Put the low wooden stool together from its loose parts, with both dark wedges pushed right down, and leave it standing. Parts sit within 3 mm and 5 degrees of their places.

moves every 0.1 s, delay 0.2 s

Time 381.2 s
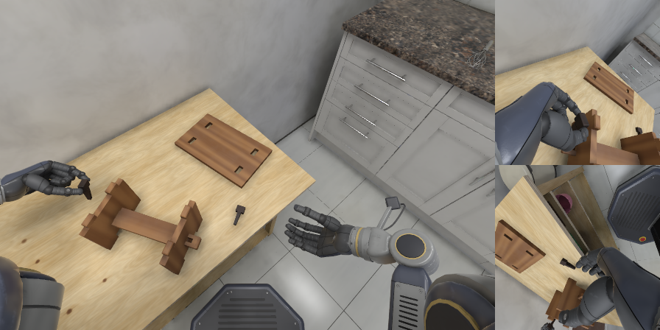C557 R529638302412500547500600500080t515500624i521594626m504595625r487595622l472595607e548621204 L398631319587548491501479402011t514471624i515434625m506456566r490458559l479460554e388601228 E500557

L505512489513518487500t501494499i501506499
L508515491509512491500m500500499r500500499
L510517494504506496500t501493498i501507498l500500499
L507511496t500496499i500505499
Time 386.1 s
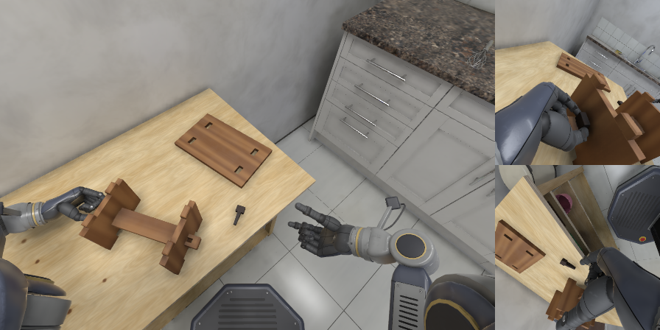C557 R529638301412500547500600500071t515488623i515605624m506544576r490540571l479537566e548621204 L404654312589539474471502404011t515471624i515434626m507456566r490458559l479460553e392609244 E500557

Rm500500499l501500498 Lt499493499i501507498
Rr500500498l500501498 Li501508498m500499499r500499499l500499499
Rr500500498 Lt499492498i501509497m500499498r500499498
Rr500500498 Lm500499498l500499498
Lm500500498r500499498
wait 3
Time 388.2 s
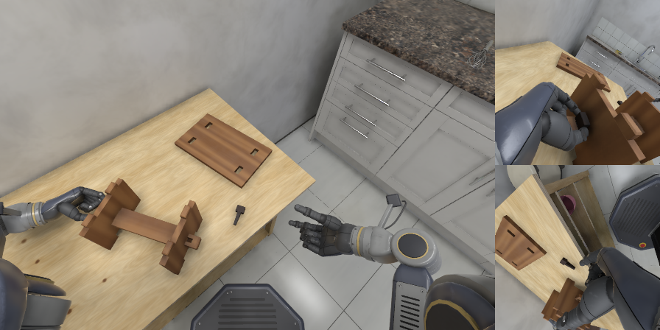C557 R529637301409501542505600507063t515493624i515600625m506543574r490540567l479539560e549622204 L404654312588539474471502404011t515471624i515434625m507455563r490457556l478458551e392609244 E500557

R502494500521482488500t500513500i500487500 L499498500t500504500i500496500
R502496501520482488500t500514500i500487500 L491491502t500508500i500494500m500501504r500501502l500501502
R503499502520482488500i500495500 L483482504500499500500m500501507r500502506l500501503
R503501503520482488500t500502500i500497500 L482468502498495499500m500501507r500501504l500501503
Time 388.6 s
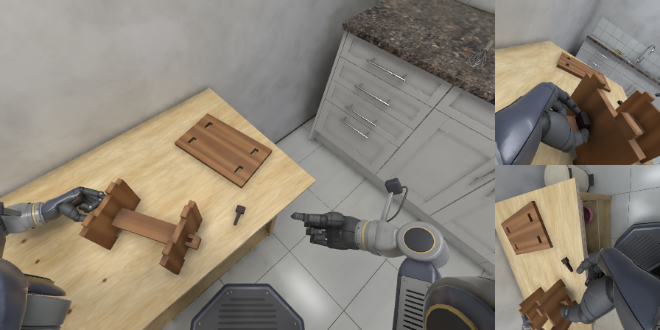C557 R529634300402510519516591538037t515510625i515581625m506543574r490540567l479539560e551623207 L404654312589539474471502404016t515474624i515431625m507455563r490457556l478458551e392609245 E500557

R502503503520482487500t500501500 L486455499496490497500m500500506l501501505e495492474
R502505503520483487500i500497500r500500499 L496447500493485495500m500500504r500500502l501501504e501496461
R502507504519483488500t500506499i500493499m500500498r500500497l500500498 L506445502492481493500l501501504e509502458
R502508505517484490500t500502500i500498500m499500500r500500499l501500500 L514454505492481493500r500500502
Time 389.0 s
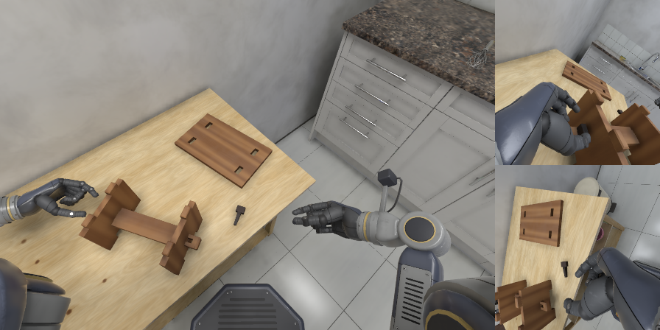C557 R530635300404527497517571568025t515518625i515574625m506543574r490540567l479539560e553626212 L397641313591536480479499402024t515481624i515426625m507457571r490458561l478460555e389605240 E500557

R502509505515486491500i500501500m500500501 L520466507492484493500m500500501r500500502e522516476
R500510505515487491500l500500501 L526472510492486492500r500500502l500500501e542539498
R499512506516485490500 L535474513490483491500e563554516
R498515507518483488500 L544477516487480490500r500501501e571549522
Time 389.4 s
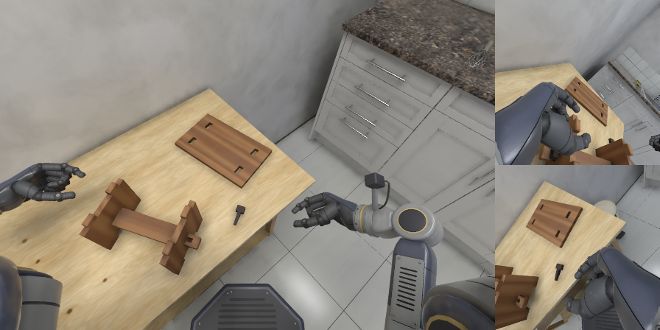C557 R531640303412545483508549587021t515521624i515571625m506543574r490540566l479539559e554628216 L402622317596527501505488401024t515481624i515426625m507457574r490458564l479461559e395608226 E500557

R497519508519482488500 L551481519486480489500r500501501e572537526
R495520508520481488500 L555486520486482488500e571526528
R493521508519482489500 L556493521485484488500e566516525
R491520507517484490500 L556498521485487488500e556508516
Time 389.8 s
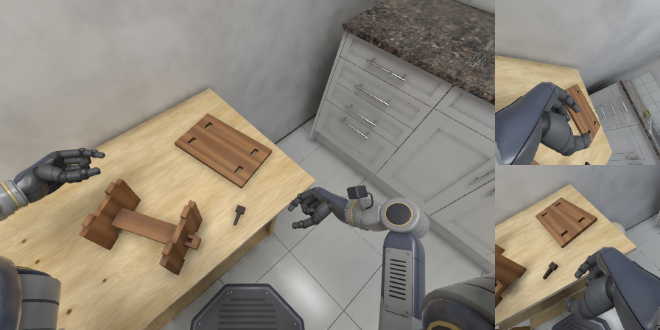C557 R530647305426564477491524597022t515521625i515573625m506543574r490540566l478539560e556629219 L419611325596515525529468410025t515481624i515426625m507457574r490459565l479461560e424629234 E500557

R492516505514487492500 L556504521484490489500
R494511503510491494500 L555508521483492490500
R496505501505496497500 L554510521482494491500
L553513522482497493500
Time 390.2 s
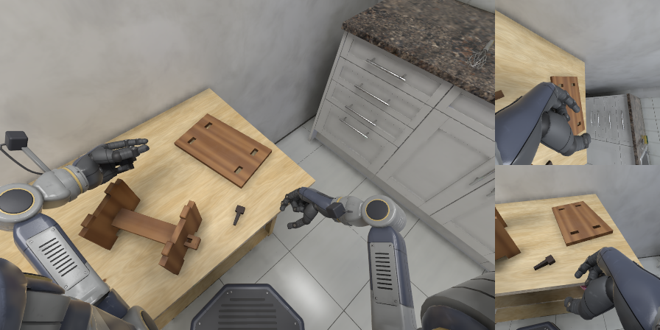C557 R527656309443579479469503595022t515521625i515573625m506543574r490540566l478539560e557629220 L444610335591507542538443427025t515481624i515426625m507457574r490460566l479461560e448633241 E500557

R500500499500500500500 L551517522481499494500
L549521522479501495500
L548524523478503498500
L547528523477505500500
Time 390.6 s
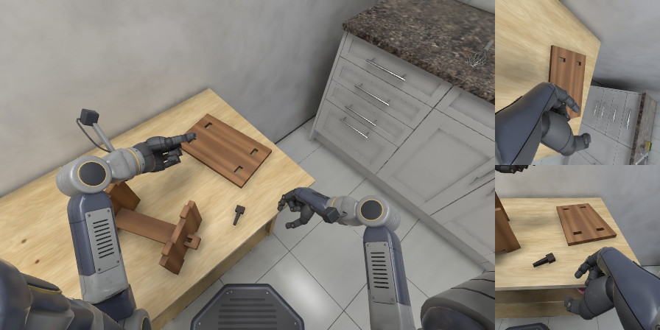C557 R526658310446582480465500594022t515521625i515573625m506543574r490540566l478539560e557629220 L467616345589509545534421448025t515481624i515426625m507457574r490460566l479461560e441633242 E500557

L545531523475507502500
L543532523474508504500
L537531521476508506500e498466568
L530527517479507506500
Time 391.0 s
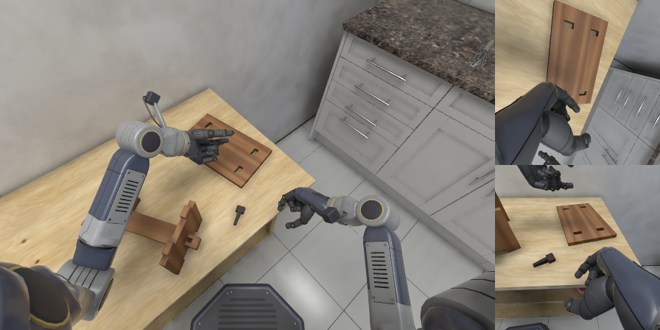C557 R526658309446582480465500594022t515521625i515573625m506543574r490540566l478539560e558629220 L489628354592522533531408476025t515481624i515426625m507457574r490460566l479461560e421625266 E500557

L520520512485505505500
L512512507491503503500
L504505503496502502500
hold
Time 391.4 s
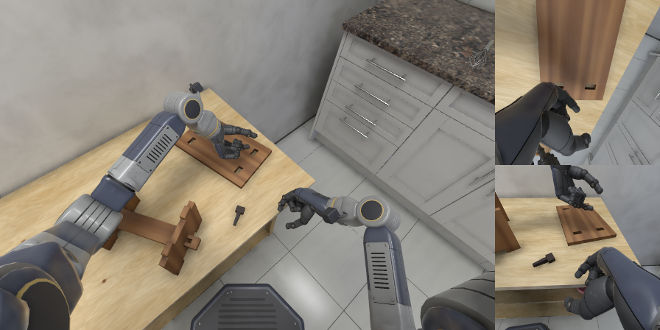C557 R526658309446582480465500594022t515521625i515573625m506543574r490540566l478539560e557629219 L502641361592537514537407502025t515481624i515426625m507457574r490460566l479461560e424613290 E500557

L499499499500500500500
hold
hold
hold
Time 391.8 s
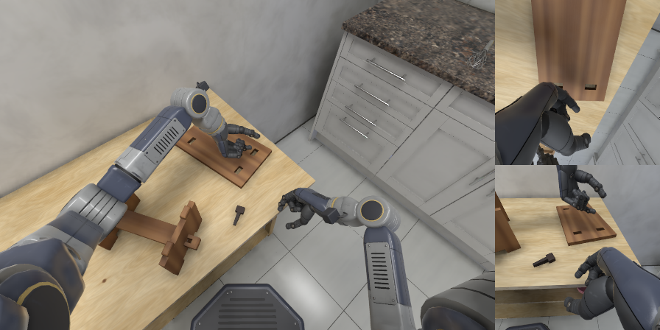C557 R526658309446582480465500594022t515521625i515573625m506543574r490540566l478539560e557629220 L504643362591539511539408504025t515481624i515426625m507457574r490460566l479461560e426611293 E500557

R500499499 L499500499
R499499499
L499500499
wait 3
B500499503
R500499499 B500495510
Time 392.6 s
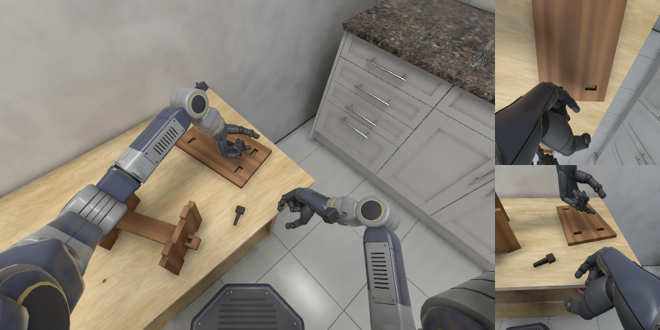C557 R526658309446582480465500594022t515521625i515573625m506543574r490540566l478539560e557629220 L503643362591539511539408504025t515481624i515426625m507457574r490460566l479461560e425611292 E500557

B501491521
B501487532
B502483541
B502478550
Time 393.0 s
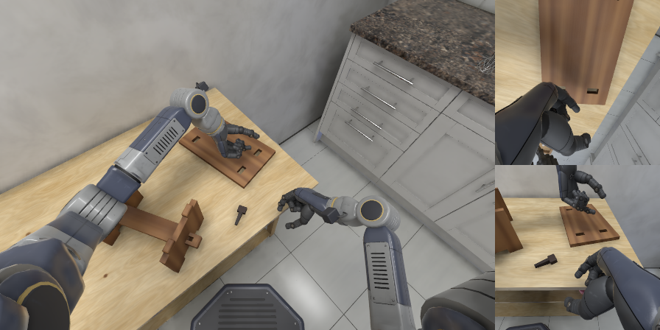C557 R526657309446582480465500594022t515521625i515573625m506543574r490540566l478539560e557629219 L503643362591539511539408504025t515481624i515426625m507457574r490460566l479461560e426611294 E500557

B502475558
B503473565
B504471570
B504469574
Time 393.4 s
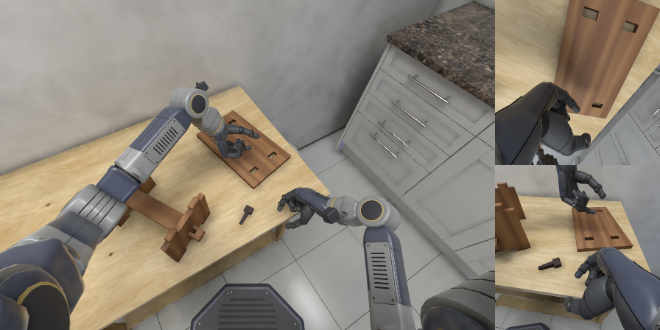C557 R526657309446582480465500594022t515521625i515573625m506543574r490540566l478539560e556629218 L503643362591539511539408504025t515481624i515426625m507457574r490460566l479461560e426611294 E500557

B504468577
B504468579
B504468578
B504468576
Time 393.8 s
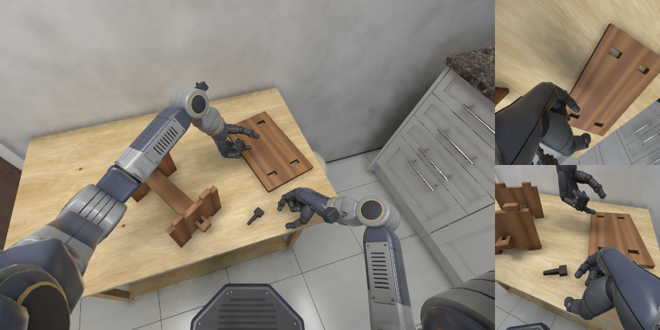C557 R526658309446582480465500594022t515521625i515573625m506543574r490540566l478539560e555629218 L503643362591539511539408504025t515481624i515426625m507457574r490460566l479461560e426611295 E500557

B503469573
L500500499 B503471569
B503474563
B503477555
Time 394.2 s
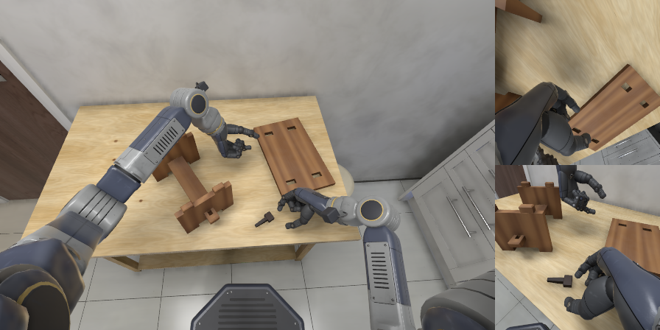C557 R526658309446582480465500594022t515521625i515573625m506543574r490540566l478539560e555629218 L503643362591539511539408504025t515481624i515426625m507457574r490460566l479461560e426611294 E500557

B502480547
B501484539
B501488529
B500493518
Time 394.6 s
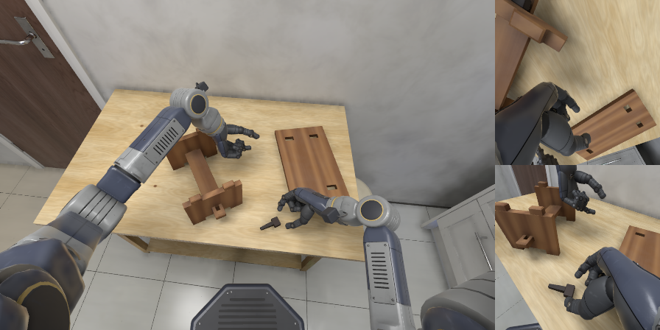C557 R526658309446582480465500594022t515521625i515573625m506543574r490540566l478539560e556629219 L503643362591539511539408505025t515481624i515426625m507457574r490460566l479461560e425611293 E500557

B500497508
hold
hold
hold
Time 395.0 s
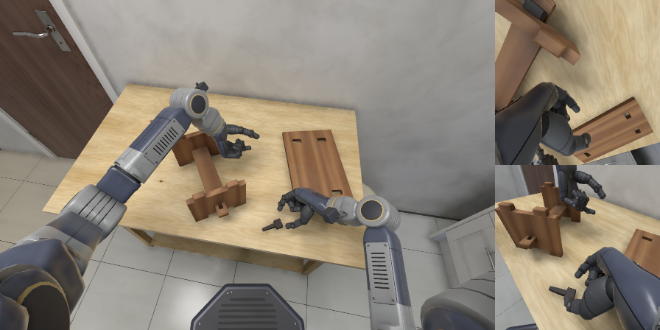C557 R526657309446582480465500594022t515521625i515573625m506543574r490540566l478539560e557629220 L503643362591539511539408504025t515481624i515426625m507457574r490460566l479461560e425611292 E500557

hold
R498510498
R496521498
R496521498
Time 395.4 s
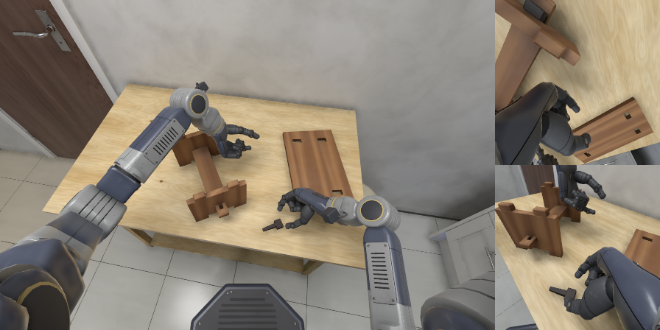C557 R526658309446582480465500594022t515521625i515573625m506543574r490540566l478539560e557629220 L503643362591539511539408504025t515481624i515426625m507457574r490460566l479461560e425611292 E500557

R497517498
R498514498
R498512498
R498506499
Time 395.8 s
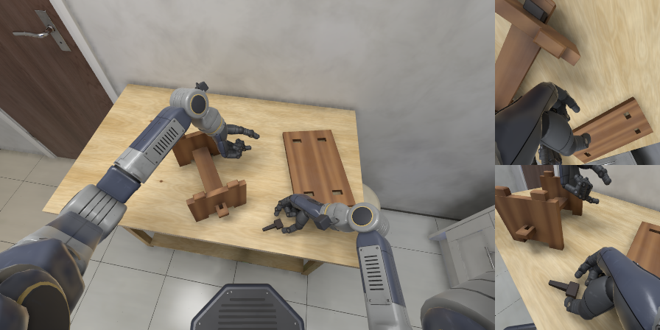C557 R524667309446582480465500594022t515521625i515573625m506543574r490540566l478539560e558628218 L503643362591539511539408504025t515481624i515426625m507457574r490460566l479461560e426611292 E500557

R499502499
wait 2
Rt500509500i500492500
Rt499513500i500489500
Rt499513500i500489500
